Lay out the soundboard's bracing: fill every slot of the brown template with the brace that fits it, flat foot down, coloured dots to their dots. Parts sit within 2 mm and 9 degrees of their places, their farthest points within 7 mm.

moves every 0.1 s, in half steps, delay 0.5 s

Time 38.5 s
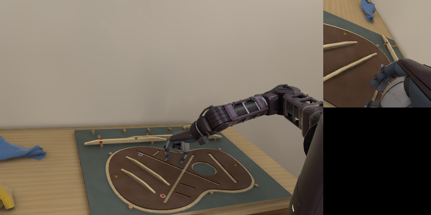C521 R525621465495600502412495548028t513519605i521559605m506560605r492534555l482533549e608565479

R421498567502540502500e408502473
R425502565502540502500
R430504562502536500500
R445508549502528500500
R459508534502520500500
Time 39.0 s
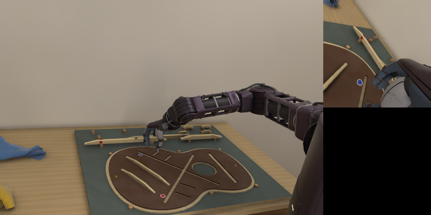C521 R506620482497600504433495574032t513517604i520562605m506562605r492534555l482533550e589567478

R476510522502514500500
R489510511502508500500
R496506504
hold
hold
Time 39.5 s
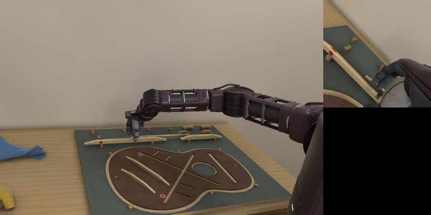C521 R488621497499600504459496591032t513517604i520562605m506562605r492534555l482533550e566568469

hold
hold
hold
R502498496
hold
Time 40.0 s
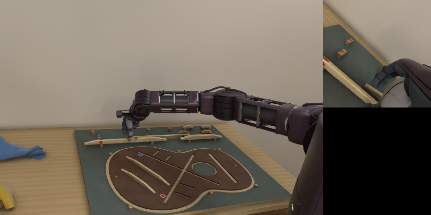C521 R484623501499600505465495594032t513517604i520562605m506562605r492534555l482533550e560570464

hold
R502498498
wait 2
R502508498t500505500i500495500m500495500
R502518500
R500520498t500505500i500495500m500495500
R500512498t500504500i500494500m500495500
Rt500503500i500495500m500495500
Rt500503500i500494500m500495500
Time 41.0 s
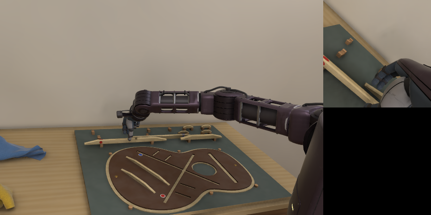C521 R484623501499600505465495594032t513517604i520562605m506562605r492534555l482533550e560570465

Rt500503500i500494500m500495500
Rt500504500i500494500m500495500
Rt500504500i500494500m500495500
Rt500504500i500494500m500495500
Rt500504500i500497500m500495500
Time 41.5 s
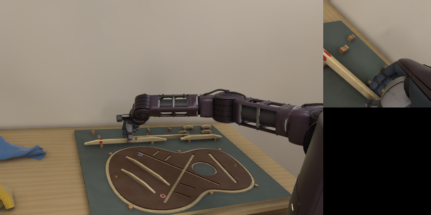C521 R484627501499600505465495594016t513524604i520553606m506553605r492534555l482533550e559572464

Rt500502500i499497499m499499500
Rt500505499i499495498m499499499r500500499l500500499
Rt500506498i499497499r500500497l500500498
Rt500506498i500498499m500499499
Rl500500498
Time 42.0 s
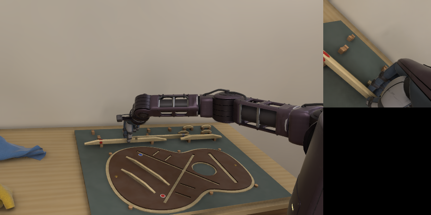C521 R484627501499600505465495594006t513528605i520546607m506546606r492534555l482533550e559572464

hold
R500496496r500501498l500501498
R500490496
R502484496
R505478494
R515470485500494502500
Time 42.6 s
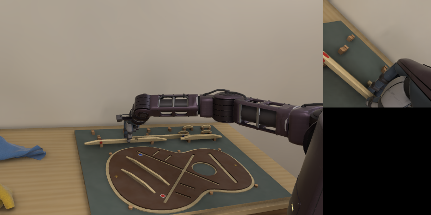C521 R484627501499600505465495594005t513527605i520544606m505545605r492534552l482533548e559572464

R531462471500484502500
R553462453500474500500e580476548
R570472438500466500500e594476549
R579486429500462500500t503506499i500500499m500498499
R582496426498460500500
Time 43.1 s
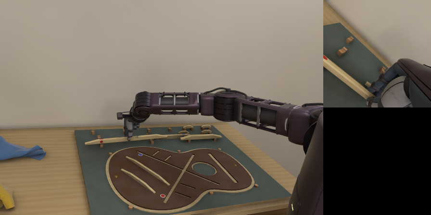C521 R485624501499600505465495594005t512527605i520543606m505546605r492535551l482534546e560571465

R582498426498460498500
R582500424498458498500
R580500423500458498500
R582500426500458498500
R580504425498458500500
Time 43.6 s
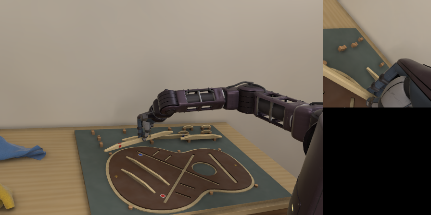C521 R499618488496600505443494582005t512527605i520543606m505546605r492535551l482534546e579566475

R579512427498460500500
R568520436498464498500
R551526453498474498500
R531528469498484498500
R516526483500492500500
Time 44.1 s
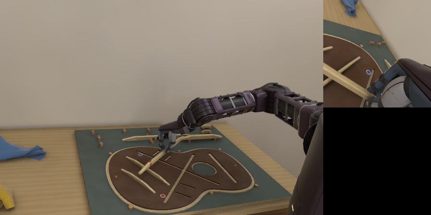C521 R519617470496600504418494557005t512527605i520543606m505546605r492535551l482534546e601565479

R505516494500496500500
hold
hold
R500500498
hold
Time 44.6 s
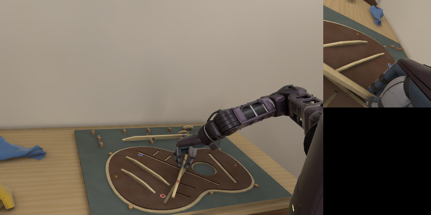C521 R532623458495600502407495537005t512527605i520543606m505546605r492535551l482534546e615565479

hold
R498500498500506496500e488496501
R496502500499512492500e478498502
R494502499499514490500
R494502499499514490500
R494500499499514490500
R496502498497514490500
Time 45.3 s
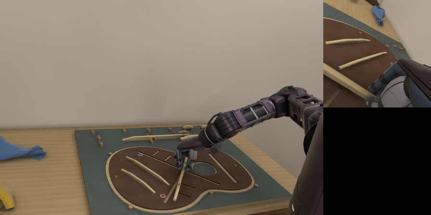C521 R533625458496600502407495536005t512527605i520543606m505546605r492535551l482534546e616565479

R496508498499510494500
R498510500
R500508500
hold
hold
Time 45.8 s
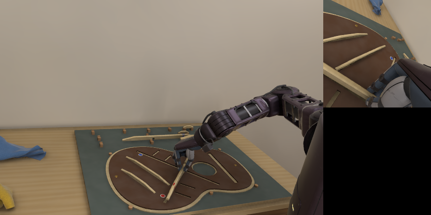C521 R532625458504600500412504547005t512527605i520543606m505546605r492535551l482534546e610566479

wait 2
R500500496
R500502496500498498500
hold
R498502498
R498504498
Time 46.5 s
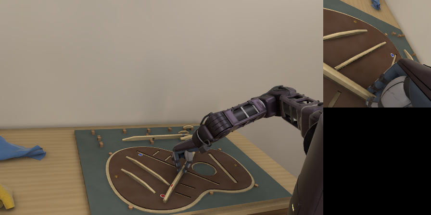C521 R532627458506600500413505550005t512527605i520543606m505546605r492535551l482534546e608566479

R500506498
R500506498
hold
hold
hold
hold
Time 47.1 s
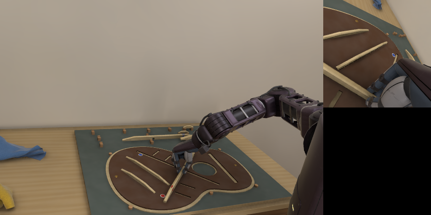C521 R532628458507600500413506549005t512527605i520543606m505546605r492535551l482534546e607567479

R500498498498500498500t502505499
Rt501502499m500499499
R498498498498500498500t500499500i500501500m500501500
R498496498t500497500i500504501m500504500
R500490500t500495500i500507502m500506501
R501482506500502500500t501485499i500526499m500516500r500500502l500500501
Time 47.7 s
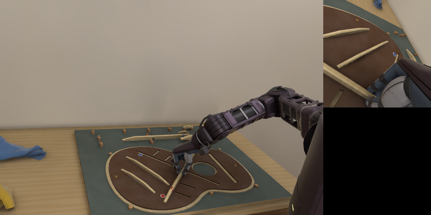C521 R532629458507600500413506549005t512527605i520543606m505546605r492535551l482534546e607567479

R505474527500506500500t501488499i500522499m500515500l500499502
R507468549502510502500t500494500i500517499l500499503
R513468576502516504500i500503499r500500502l501499502
R517476592502520504500t500502500
R520484604502522504500l500500501
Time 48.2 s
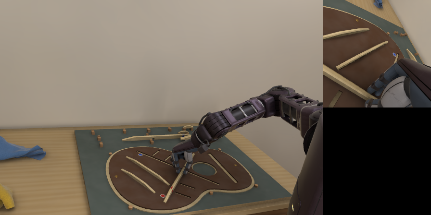C521 R532627458508600498413508549014t512522605i520547607m505551605r492535551l482534546e607567479

R522492605504524504500r500499501l500500501
R526498605504526504500
R530500603504528504500
R534500604504528504500r500500501
R539498600506530505500
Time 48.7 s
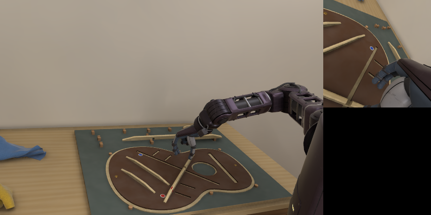C521 R535621475506600498420506559038t513514605i520564605m505564605r492535554l482533549e615563479

R545498597506532505500
R549498593506534505500
R554500586506534505500
R555502574506532505500
R545506553506526503500
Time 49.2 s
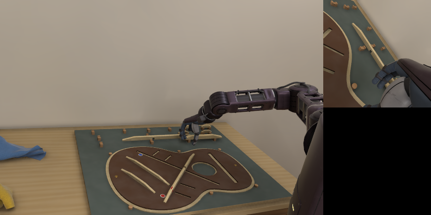C521 R542620502502600499435502576037t513514605i520564605m505564605r492534555l482533550e622561478

R533510533504518502500
R520510518504512500500
R511510509
R504506500
hold
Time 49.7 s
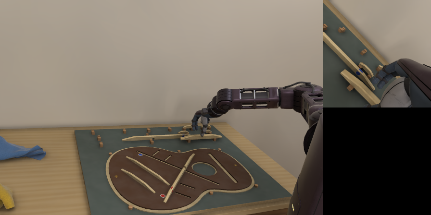C521 R554621524498600503459496591037t513514604i520564605m505564605r492534555l482533550e626561477

R500500498
hold
hold
hold
hold
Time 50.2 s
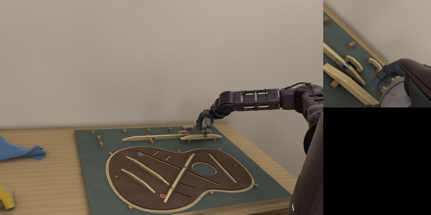C521 R558623528498600505466494594037t513514604i520564605m505564605r492534555l482533550e627561476

R496498498
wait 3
R500512496t500506500i500494500m500494500
R500522496t500512500i500488500m500488500
R500522498t500512500i500488500m500488500
R500514500t500502500i500499500m500499500
Rt500503499i500499499m500499499r500500499l500500499
Rt500501500i500499500m500499500r499500500l500500501
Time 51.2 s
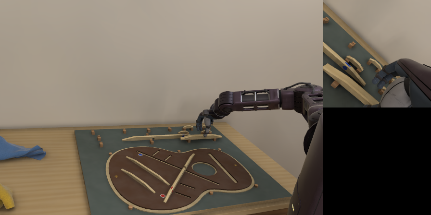C521 R558623528498600505466494594037t513514604i520564605m505564605r492534555l482533550e627561476

Rt500503500i500496500m500496500r500500499l500500499
Rt500502500r500500498
Rt500502500i500498500m500498500r500500501l501500500
Rt500503499r500500501
Rr500500499l500500499
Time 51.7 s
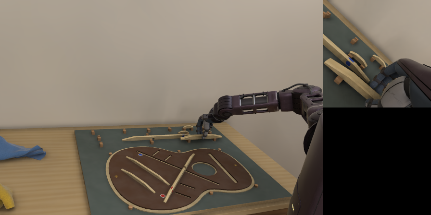C521 R558627528498600505466494594018t513524604i520555605m505555605r492534555l482533550e626562477

Rt500503499i500498499m500499499
Rm500498499r500500498
Rl500501499
R498492496r500500499
R500486496
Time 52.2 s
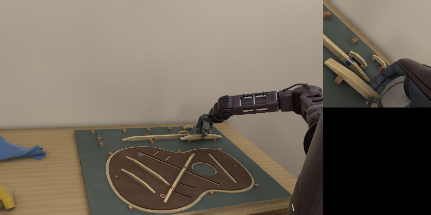C521 R558627528498600505466494594011t513527604i520551605m505551605r492534555l483533550e626562477

R501482494
R503480488500496500500
R507478471500486500500
R512478455500476500500
R518480441500468500500
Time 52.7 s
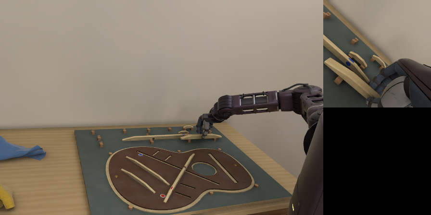C521 R558627528498600505466494594010t513527604i520551605m506551605r492534553l482534548e626562477

R519482433500464500500
R519488429498460500500
R517492431498460500500
R516496435500460500500
R514498439500460500500
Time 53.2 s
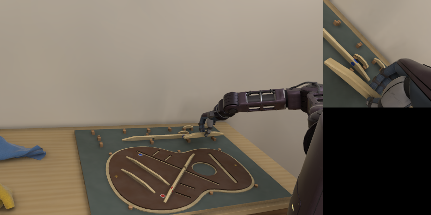C521 R560622521497600505455494589010t513527604i520550605m506551605r492534552l482534548e631559475

R514500443500460500500
R511500445498460500500
R511500447498460500500
R511500451500460500500e517486486
R508500455500460500500
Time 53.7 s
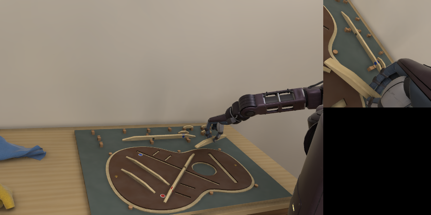C521 R564619505496600504428494569010t513527604i520550605m506551605r492534552l482534548e643554469

R508500457500460500500
R506500460500460498500
R506500462500460498500
R503502466500460500500
R503502468500460500500
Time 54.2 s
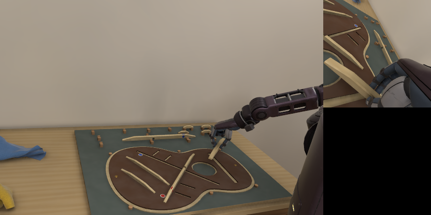C521 R568619492495600503409494541010t513527604i520550605m506551605r492534552l482534548e649549465

R501504472500460500500
R501506474500460500500
R498512478500460500500
R498516480500460500500
R497520486500468500500
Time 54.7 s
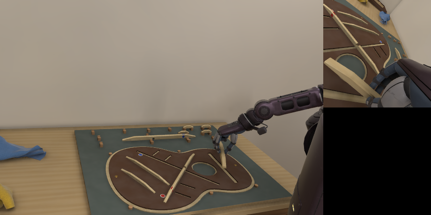C521 R570620483494600501400494508010t513527604i520550605m506551605r492534552l482534548e651546463

R497520490500478500500
R499520494500488500500
R498516496500494498500
R498510498
R498504498500498500500
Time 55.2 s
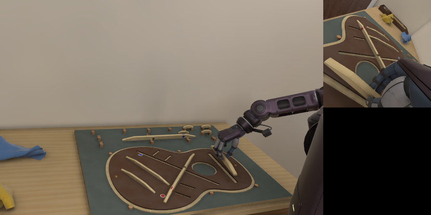C521 R570622478494600499404494474010t513527604i520550605m506551605r492534552l482534548e650551464

hold
hold
hold
R500502500502502498500
R500506502504502498500
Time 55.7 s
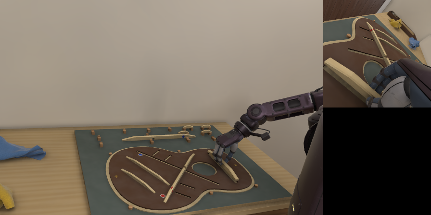C521 R570626477495600498406495466010t513527604i520550605m506551605r492534552l482534548e647553466

R500506500
R500506498
R500506498
R498506498
hold
hold
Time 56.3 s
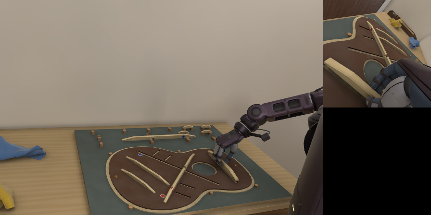C521 R570627477495600499406495467010t513527604i520550605m506551605r492534552l482534548e647553466

hold
R498500500500500498500t501502500i500499500m500499500
R498502500502500496500t500501500i500499500m500499500
R498500498t500498500i500502500m500502500
R498496498500500498500t500496500i500505500m500505500
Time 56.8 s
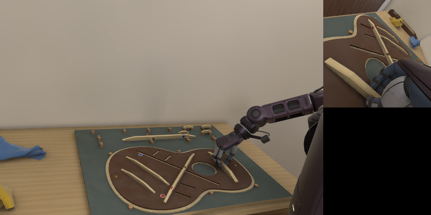C521 R570629477495600500406495467010t513527604i520550605m506551605r492534552l482534548e647553467

R498488500t500491500i500509500m500509500r500500501l500500501
R498480504500504500500t500493500m500508500r500500502
R498470520500512500500l500500501
R499464536500522500500i500502500r500500502l500500501
R497468554500530500500
R496478564500536500500
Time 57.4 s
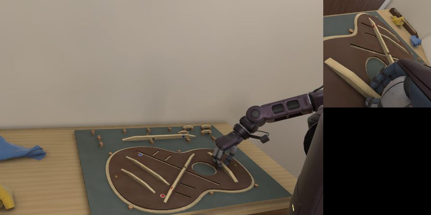C521 R570629478497600501406497466014t513525604i520552605m506553605r492534552l482534548e647553467

R495488568500540500500l501499501
R495494570500540500500
R495498568500540500500
R495498568500540502500
R495498568500540502500
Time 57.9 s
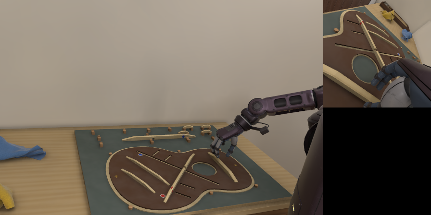C521 R570622485497600501402497479029t513519604i520560605m506561605r492534555l482534549e648552466

R495498568502540500500
R497500570502540500500
R497500570502540500500
R497500570500540500500
R495498568500540500500
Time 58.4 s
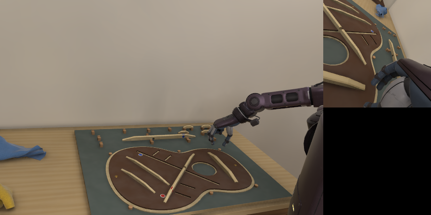C521 R569620502497600501401497514029t513518604i520560605m506561605r492534555l483533550e645552468

R495498568502540500500
R495498568502540500500
R495500568502540502500
R495500568502540502500
R495500568502540500500
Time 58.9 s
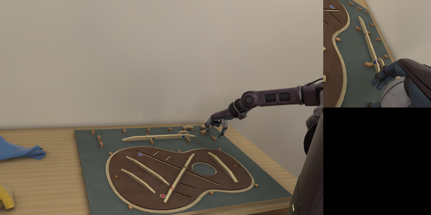C521 R569620520497600502412496547029t513518604i520560605m506561605r492534555l483533550e640554471

R495500568502540500500
R497502568502538500500
R496506564502536500500
R497508550502530500500
R497510536502522500500e449514509
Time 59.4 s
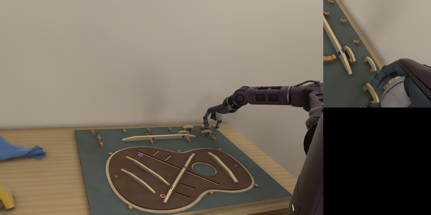C521 R568620538497600503433495574029t513518604i520560605m506561605r492534555l483533550e631559475

R498510520502514498500
R499508512500508498500
hold
hold
R498500496502500500500
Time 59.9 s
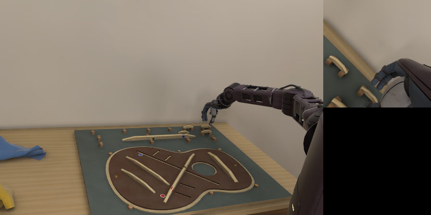C521 R567622554497600504459495591029t513518604i520560605m506561605r492534555l483533550e618566478

hold
R500498496
hold
R500504496t500505500i500496500m500495500
R503516494
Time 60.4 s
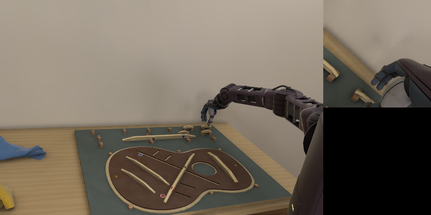C521 R567624558498600504465495594029t513518604i520560605m506561605r492534555l483533550e612567479

R503520494i500496500m500495500
R500516496t500504500i500496500m500495500
R498508496i500496500m500495500
R500504496t500503500i500496500m500495500
Rt500504500i500496500m500495500
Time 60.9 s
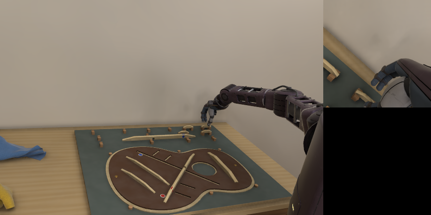C521 R567625558498600505465495594025t513521604i520558605m506558605r492534555l483533550e613567479

Ri500496500m500496500
Rt500504500i500495500
Ri500498500m499500500
Rt500503499m500498499r500500499l500500499
Rt499502500i500499500m500499500r499500500l499500500
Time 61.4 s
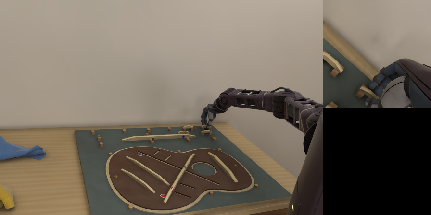C521 R567628558498600505465495594013t513526604i520552605m506551605r492534555l483533550e612568479

R498494496t500502499i499498499r500500499
R498488496m500499500r500500499l500500499
R498484496t500503499i499498500m500498499r500500498l501501498
R497482492500498500500i500499500
R493480485500490500500
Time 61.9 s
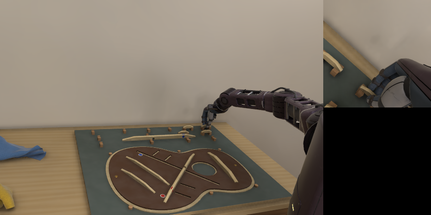C521 R568628558498600505465495594005t513530604i520548605m505547605r492534555l482533550e612568479

R490478475500480500500r500501499l500500499
R483478464500472500500
R478484456500466500500
R477490450500462502500
R477494448500460502500
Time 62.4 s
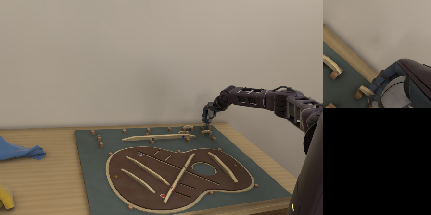C521 R567625557498600505464495593003t513531604i520547605m506547605r492534553l482534548e613567479

R477496446500460500500
R477498446500460500500
R477498444500458500500
R477498444498458500500
R480498442498460500500
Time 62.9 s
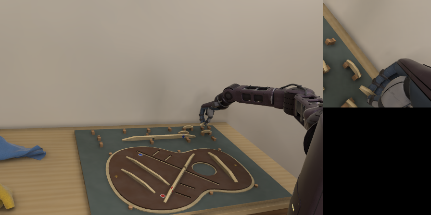C521 R562622548496600505441494580003t513531604i520547605m506547605r492535552l482533547e620564478

R478500440500460500500
R478498438500460500500
R480498438500460500500
R480498438500460500500
R480500436500460500500
